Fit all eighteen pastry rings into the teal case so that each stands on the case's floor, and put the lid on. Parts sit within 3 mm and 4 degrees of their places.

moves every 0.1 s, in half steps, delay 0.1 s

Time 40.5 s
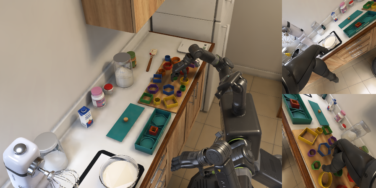C544 R545807610499600499401499490042t515507624i515586625m506543574r490540566l479539559e625810632 L534763410500600500591500458096t515512623i521394624m504394625r487393622l472396602e579778364

R560496625503540497500
R560496622502538499500
R559498624502538499500e525520486
R560498625502540499500e535504488
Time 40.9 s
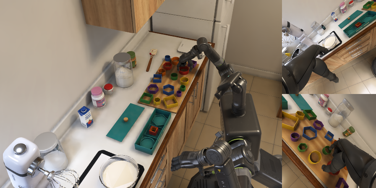C544 R557807636499600499402499517042t515508624i515586625m506543574r490540566l479539559e630819628 L534762410500600500591500457096t515512623i521394624m504394625r487393622l472396602e579778364

R560500622503538497500e530496492
R560506622503538497500e519500494
R554514615503536497500e512504495
R546524600502532499500e513506494
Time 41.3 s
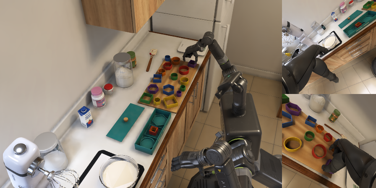C544 R570809660499600499410500543042t515508624i515586625m506543574r490540566l479539559e634819627 L534762410500600500591500458096t515512623i521394624m504394625r487393622l472396602e579778364

R532530568502522499500
R518528540503512497500
R507520518
R500508506
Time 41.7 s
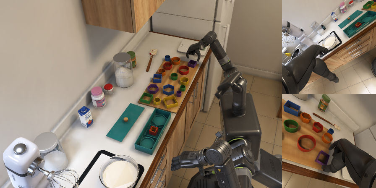C544 R575815670500600499415500552042t515508624i515586625m506543574r490540566l479539559e637821625 L534762410500600500591500457096t515512623i521394624m504394625r487393622l472396602e579778364

hold
hold
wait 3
R495498497
hold
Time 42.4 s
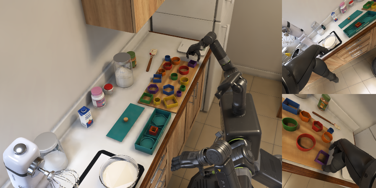C544 R574815670500600500415500552042t515508624i515586625m506543574r490540566l479539559e637821625 L534762410500600500591500457096t515512623i521394624m504394625r487393622l472396602e579778364

hold
hold
R497506497500502500500
R496514495
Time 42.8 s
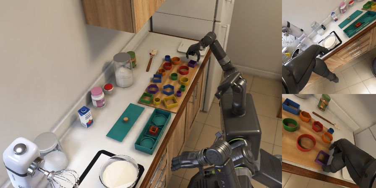C544 R574815670500600500415500553042t515508624i515586625m506543574r490540566l479539559e637822625 L534762410500600500591500457096t515512623i521394624m504394625r487393622l472396602e579778364

R497522497
R496528498
R496528498
R499526498
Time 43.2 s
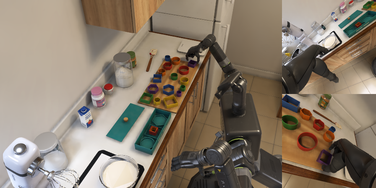C544 R574821669500600500415500553042t515508624i515586625m506543574r490540566l479539559e638825623 L534762410500600500591500458096t515512623i521394624m504394625r487393622l472396602e579778364

R499520498
R499512498
hold
hold
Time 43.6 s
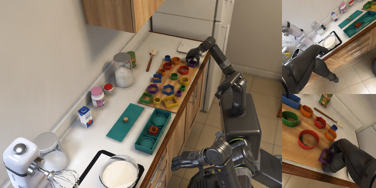C544 R574824669500600500415500553042t515508624i515586625m506543574r490540566l479539559e639827622 L534762410500600500591500458096t515512623i521394624m504394625r487393622l472396602e579778364

R497498500
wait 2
Rt500506500i500494500
Rt500511500i500489500
Rt500512500i500488500
Rt500502500i500498500
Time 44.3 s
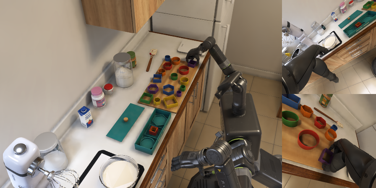C544 R574824669500600500415500553031t515515624i515579625m506543574r490540566l479539559e639826622 L534762410500600500591500458096t515512623i521394624m504394625r487393622l472396602e579778364

Rt500506499i501494499m500500499r500500498l500500499
Rt501511498i502489498m500500497r500500497l500500497
R499496498t501513498i502487498
R499490498t501515498i501485498m500500497r500500497
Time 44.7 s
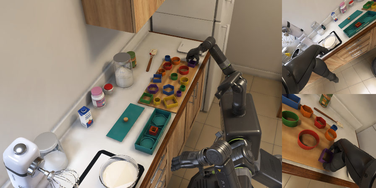C544 R574824669500600500415500553028t515516624i515577625m506543572r490540564l479539557e639826622 L534762410500600500591500458096t515512623i521394624m504394625r487393622l472396602e579778364

R497472500m500500497r500500497l501501498
R497450500m500500497l501501498
R492434491500498500500m500500497r500500497l501501498
R488430476500494500500m500500497l500500498
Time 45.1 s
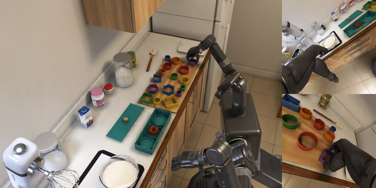C544 R574817669500600500415500553028t515517624i515576625m506543568r490540561l479540555e636822625 L534762410500600500591500458096t515512623i521394624m504394625r487393622l472396602e579778364

R475442450500486500500m500500497r500501497l500500498
R461464420500476500500e489482509
R447484398500468500500m500501498r500501498l500501498e494490505
R441494385500462500500e491494505
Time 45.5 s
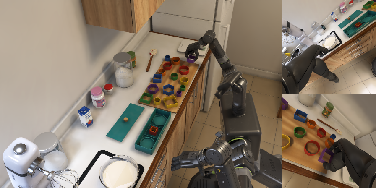C544 R568807657500600500409500542028t515517624i515576625m506543565r490541558l479540552e634818627 L534762410500600500591500458096t515512623i521394624m504394625r487393622l472396602e579778364

R438498379499462498500e485492507
R437498377497462500500m500501498r499501499l500501499e482482510
R437500375498460501500e481476511
R439500376498460501500e478470514
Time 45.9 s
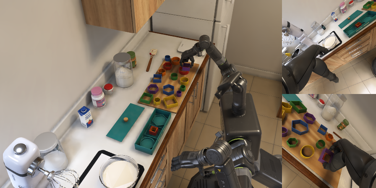C544 R556807633500600501401500516029t515517624i515576625m506545563r490542557l478542551e630815629 L534762410500600500591500457096t515512623i521394624m504394625r487393622l472396602e579778364

R437500375498460501500
R437500377497460500500
R437500377497462500500
R437498377498462501500
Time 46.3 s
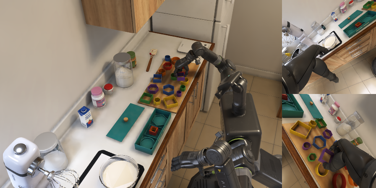C544 R542807605501600501401501485029t515517624i515576625m506545562r490542556l478542551e623804633 L534763410500600500591500458096t515512623i521394624m504394625r487393622l472396602e579778364

R437498375498460501500
R439500376498460501500
R439500376498462501500
R438500379497462503500e415408486
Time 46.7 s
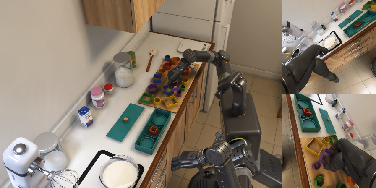C544 R531807582501600501408501461029t515517624i515576625m506545562r490542556l478542551e609784634 L534763410500600500591500458096t515512623i521394624m504394625r487393622l472396602e579778364

R438498379497462503500e401414474
R437500377496462501500
R436498376498460501500
R436500376498460501500
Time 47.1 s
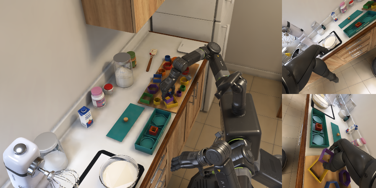C544 R519807558501600501421501438029t515517624i515576625m506545562r490542556l478542551e588766627 L533762410500600500591500457096t515512623i521394624m504394625r487393622l472396602e579778364

R437498375497460503500e383452429
R438498379497462503500e387476426
R441504382497464503500
R443512388498466501500
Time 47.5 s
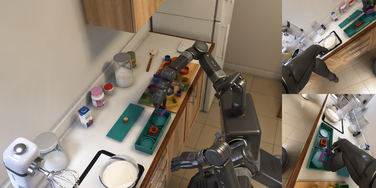C544 R505807529501600501444501417029t515517624i515576625m506545562r490542556l478542551e565759611 L533763410500600500591500458096t515512623i521394624m504394625r487393622l472396602e579778364

R453518408498470501500
R468526438497480503500
R484524469497490503500
R495518491
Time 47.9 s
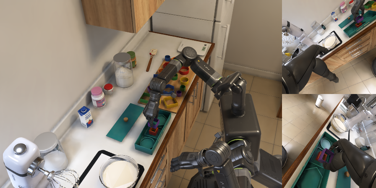C544 R498812515501600500457501409029t515517624i515576625m506545562r490542556l478542551e552761600 L533763410500600500591500458096t515512623i521394624m504394625r487393622l472396602e579778364

hold
hold
R501500502
hold
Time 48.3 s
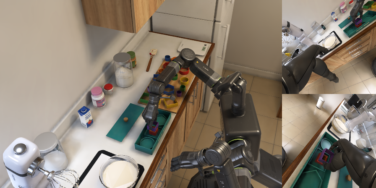C544 R497813515500600500458500409029t515517624i515576625m506545562r490542556l478542551e552761600 L533763410500600500590500457096t515512623i521394624m504394625r487393622l472396602e579778364

hold
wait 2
R503496503
R505496503
R507498505
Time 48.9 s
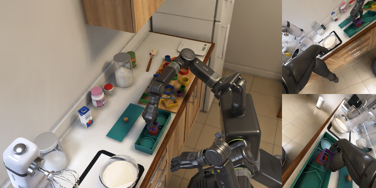C544 R498813515500600500458500409029t515517624i515576625m506545562r490542556l478542551e552761600 L533763410500600500591500458096t515512623i521394624m504394625r487393622l472396602e579778364

R504498505
hold
hold
hold
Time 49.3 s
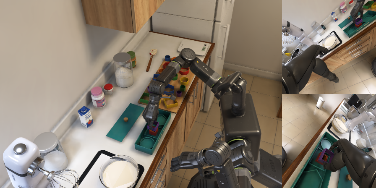C544 R498813515500600500458500409029t515517624i515576625m506545562r490542556l478542551e552761601 L533763410500600500591500457096t515512623i521394624m504394625r487393622l472396602e579778364

R503500500
R504504499
R504508499
R503510500
R504510502
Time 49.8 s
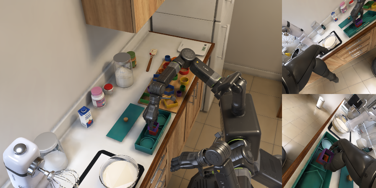C544 R498815515500600500458500409029t515517624i515576625m506545562r490542556l478542551e552762601 L533763410500600500591500458096t515512623i521394624m504394625r487393622l472396602e579778364

R503510503
R503510503
R501510502
R501510502
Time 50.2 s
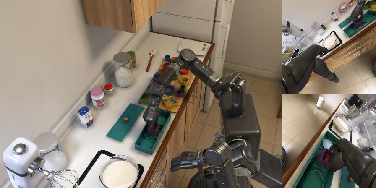C544 R498817515500600500458500409029t515517624i515576625m506545562r490542556l478542551e552762601 L533763410500600500591500458096t515512623i521394624m504394625r487393622l472396602e579778364

R501510502
R503510500
R503510500
R503510503
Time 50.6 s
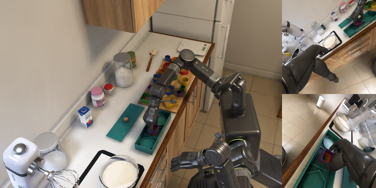C544 R498820515500600500458500409029t515517624i515576625m506545562r490542556l478542551e551763601 L533763410500600500591500458096t515512623i521394624m504394625r487393622l472396602e579778364

R503510503
R501510502
R501510502
R501510502
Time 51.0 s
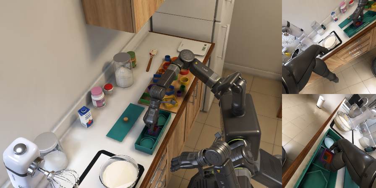C544 R498822515500600500458500409029t515517624i515576625m506545562r490542556l478542551e551764601 L533763410500600500591500458096t515512623i521394624m504394625r487393622l472396602e579778364

R503510503
R503510503
hold
hold
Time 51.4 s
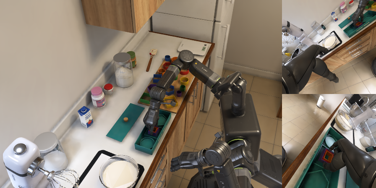C544 R498825515500600500458500409029t515517624i515576625m506545562r490542556l478542551e550765601 L533763410500600500591500458096t515512623i521394624m504394625r487393622l472396602e579778364

hold
Rt500511499i501489499r500501500
Rt500504500i500496500
Rt500499500i500501500r500499500
Rt500499500i500501500r500499500
Rt500498500i500502500
Rt500498500i500502500
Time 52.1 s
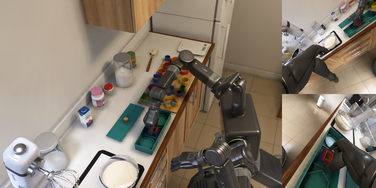C544 R498825515500600500458500409033t515514624i514579626m506545562r490542556l478542551e550765601 L533763410500600500591500458096t515512623i521394624m504394625r487393622l472396602e579778364

Rt500495500i500506500m500499502r500500501l500499501
Rt500490500i500510500m500499506r500498503
Rt500490500i500510500m500500507r500499506l501498505
Ri501506500m500500506l501499504
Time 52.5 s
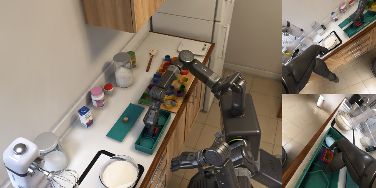C544 R498825515500600500458500409045t515506625i514588626m506544567r490540559l478541552e550765601 L533763410500600500591500457096t515512623i521394624m504394625r487393622l472396602e579778364

Rm500500506r500500503l501499506
Rr500500502l500499504
Rr500500502l500499504
R501492502m500500502r500500502l500500502
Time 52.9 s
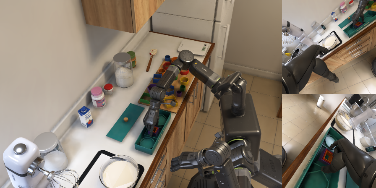C544 R498825515500600500458500409049t515503624i515590626m506544573r490540563l478539559e550765601 L533763410500600500591500458096t515512623i521394624m504394625r487393622l472396602e579778364

R501482502r500500502
R501460502r500500502
R504440505
R504428520500506500500
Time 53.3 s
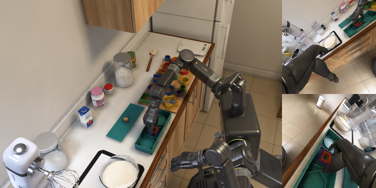C544 R498818515500600500458500409049t515503624i515590626m506544575r490540566l478539560e552762601 L533763410500600500591500458096t515512623i521394624m504394625r487393622l472396602e579778364

R505432543500512500500
R508450577500522500500e550490546
R512472609500532500500e567500563
R511488630500538500500e580510571
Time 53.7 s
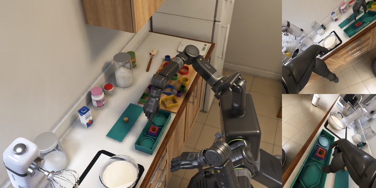C544 R499807529500600500445500417049t515503624i515590626m506544575r490540566l478539560e562759610 L533763410500600500591500457096t515512623i521394624m504394625r487393622l472396602e579778364

R514494636500540500500e584516567
R514498636500540500500e585524562
R512498637502542499500e582532556
R512500637502542499500
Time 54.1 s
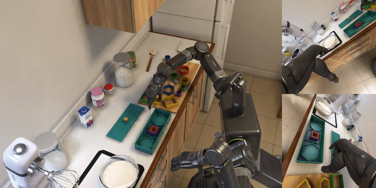C544 R502807557500600500423499436049t515503624i515590626m506544575r490540566l478539560e580764623 L533763410500600500591500458096t515512623i521394624m504394625r487393622l472396602e579778364

R511500638502542499500
R511498636500540500500
R512498637500540500500
R512498637502540499500
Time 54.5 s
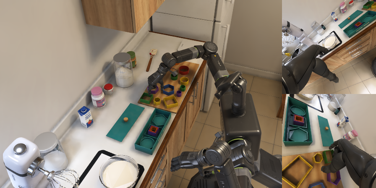C544 R505807589500600499407499464049t515503624i515590626m506544575r490540566l478539560e595773630 L533763410500600500591500457096t515512623i521394624m504394625r487393622l472396602e579778364

R511498638502542499500
R509500637502542499500
R510504634503540500500
R510512628503538500500
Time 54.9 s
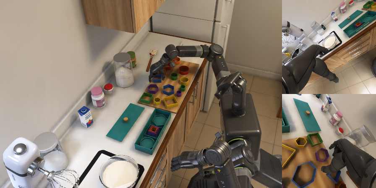C544 R507808617500600499400499493049t515503624i515590626m506544575r490540566l478539560e604780633 L533763410500600500591500458096t515512623i521394624m504394625r487393622l472396602e579778364

R510522616502534499500
R506530587502526499500
R503532553503516500500
R500524524503508500500
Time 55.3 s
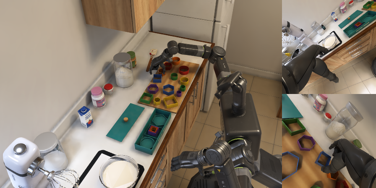C544 R508813632500600499400500508049t515503624i515590626m506544575r490540566l478539560e608784634 L533762410500600500591500458096t515512623i521394624m504394625r487393622l472396602e579778364

R500510506
R499502498
hold
hold
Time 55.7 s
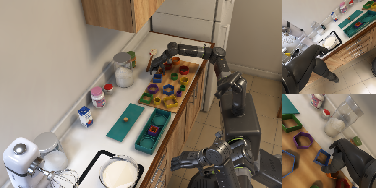C544 R508815633500600500400500510049t515503624i515590626m506544575r490540566l478539560e608785634 L533763410500600500591500457096t515512623i521394624m504394625r487393622l472396602e579778364

hold
hold
hold
R499498496
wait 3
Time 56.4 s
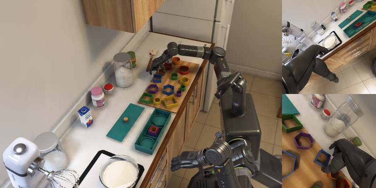C544 R508815632500600500400500510049t515503624i515590626m506544575r490540566l478539560e608785634 L533763410500600500591500457096t515512623i521394624m504394625r487393622l472396602e579778364

R500506500
R502514499
R502522499500502500500
R499526498
R499530498
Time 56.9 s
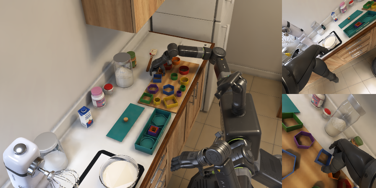C544 R508819632500600500401500510049t515503624i515590626m506544575r490540566l478539560e608786634 L533763410500600500591500458096t515512623i521394624m504394625r487393622l472396602e579778364

R502526499
R502518499
R500510500
hold
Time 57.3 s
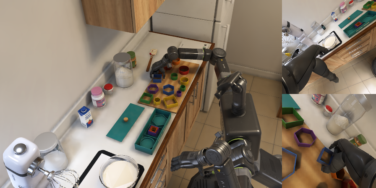C544 R508823632500600500401500510049t515503624i515590626m506544575r490540566l478539560e609787634 L533763410500600500591500458096t515512623i521394624m504394625r487393622l472396602e579778364

R500500500
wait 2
Rt500505500i500496500
Rt500511500i500490500
Rt500512500i500490500
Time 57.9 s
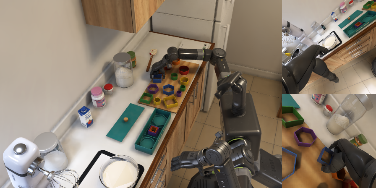C544 R508824632500600500401500510039t515510625i515584626m506544575r490540566l478539560e609787634 L533763410500600500591500458096t515512623i521394624m504394625r487393622l472396602e579778364

Rt500505500i500495500
Rt500503500i500497500m500500499r500500499
Rt501508499i501492499m500500497r500500497l501500497
Rt501513499i501487499
Rm500500497r500500497
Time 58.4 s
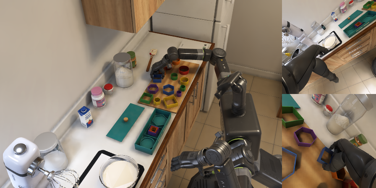C544 R508824632500600500401500510035t515513624i515581626m506544572r490540563l479539557e609787634 L533763410500600500591500458096t515512623i521394624m504394625r487393622l472396602e579778364

R500496500t501515498i501485498m500500497r500500497l501500498
R500490500i501485498m500500497l501500498
R499472498m500500497r500500497l500500498
R499448498t500515498m500500497r500500497l500500498
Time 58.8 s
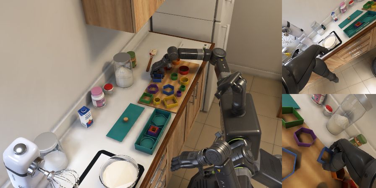C544 R508820632500600500401500510034t515513624i515581626m506544568r490540560l479539555e609787634 L533763410500600500591500458096t515512623i521394624m504394625r487393622l472396602e579778364

R499434490500496500500e487486500
R499432474500492500500m500500497r500501497l500501498
R496446446499484498500
R493462411500474500500t501515498m500500497l500501498
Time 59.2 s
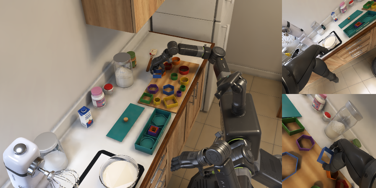C544 R507808625500600500400500502034t515513624i515581626m506544565r490541557l478540552e606783634 L533762410500600500591500458096t515512623i521394624m504394625r487393622l472396602e579778364

R490484384500466500500
R489494370500460500500m500501498r500501499l500501499
R488498363500458500500e460470490
R488500363500458500500
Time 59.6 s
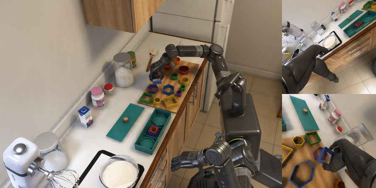C544 R505807598500600501403500475035t515513624i515581626m506545563r490542556l478541551e600777632 L533762410500600500591500458096t515512623i521394624m504394625r487393622l472396602e579778364

R488500360497458500500r499502499
R489498362497458500500
R489498362498458501500
R488498363500458500500e428462465
